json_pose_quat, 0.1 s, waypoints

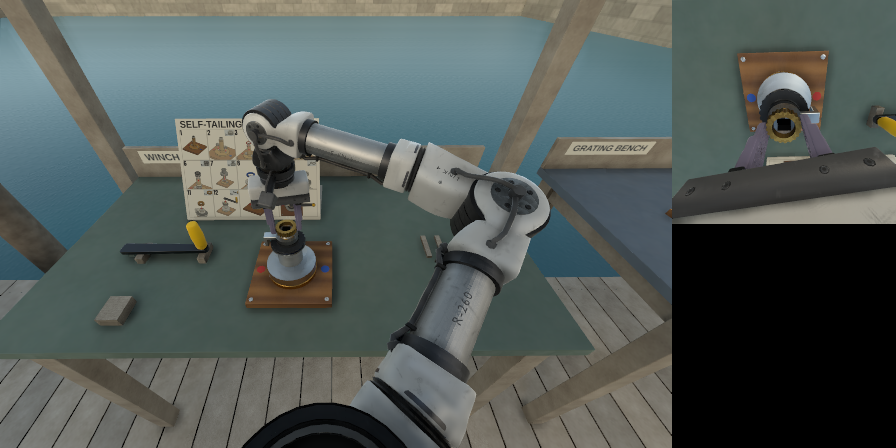R 694 57 170, 0 0 -100, -11 99 0, 45. Base. Camera 253 -8 572, 73 -7 -68, -10 -99 0
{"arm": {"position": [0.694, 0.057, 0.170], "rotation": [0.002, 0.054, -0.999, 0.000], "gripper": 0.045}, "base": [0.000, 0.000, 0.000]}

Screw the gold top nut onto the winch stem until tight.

{"arm": {"position": [0.694, 0.057, 0.164], "rotation": [0.001, 0.052, -0.999, -0.001], "gripper": 0.035}}
